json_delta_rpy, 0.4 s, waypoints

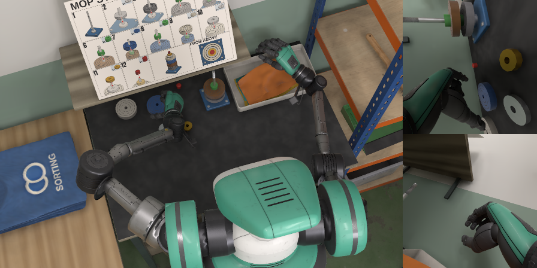R 710 -119 134, 62 71 -34, 27 21 94, 20, tips 15 29 124, 21 64 125, 4 65 125, -12 64 122, -28 67 109. L 596 245 59, 48 60 -65, -78 62 0, 68, tips 15 10 124, 15 -103 124, 6 -43 74, -10 -40 66, -22 -39 59. Base. Camera -278 143 1709, 41 -1 -91, -12 -99 -4

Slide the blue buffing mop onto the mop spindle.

{"right": {"position": {"x": 0.3, "y": 0.2, "z": -0.1}, "thumb": {"thumb_x": 0.0, "thumb_y": -0.1, "thumb_z": 0.4}, "index": {"index_x": 0.0, "index_y": 0.2, "index_z": 0.0}, "middle": {"middle_x": 0.0, "middle_y": 0.1, "middle_z": 0.0}, "ring": {"ring_x": 0.0, "ring_y": 0.2, "ring_z": 0.1}, "little": {"little_x": 0.1, "little_y": -0.1, "little_z": 0.0}}, "left": {"position": {"x": 20.6, "y": 17.9, "z": -31.8}, "rotation": {"roll": -0.5, "pitch": 0.4, "yaw": 0.0}, "thumb": {"thumb_x": -0.2, "thumb_y": -0.1, "thumb_z": -0.1}, "index": {"index_x": 0.1, "index_y": 0.6, "index_z": 0.0}, "middle": {"middle_x": 0.2, "middle_y": 0.2, "middle_z": -0.1}, "ring": {"ring_x": -0.1, "ring_y": 0.2, "ring_z": -0.7}, "little": {"little_x": 0.1, "little_y": -0.1, "little_z": 0.0}}, "base": {"forward": -0.1, "left": -0.3, "turn_left": 0.0}}
